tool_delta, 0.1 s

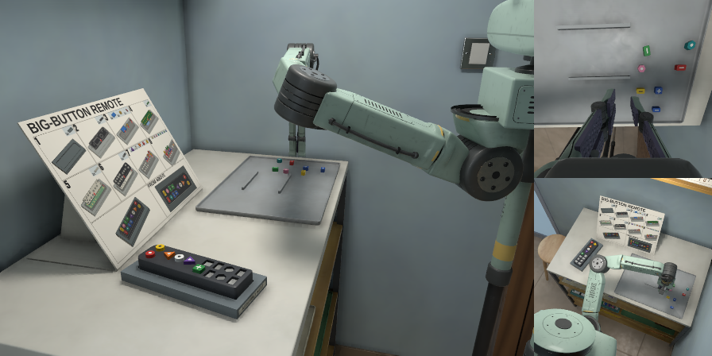R 89 324 1141, 1 100 -1, 29 1 96, 24. Camera 419, 0 34 94, 100 0 0

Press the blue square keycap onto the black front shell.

R497554506500500498500
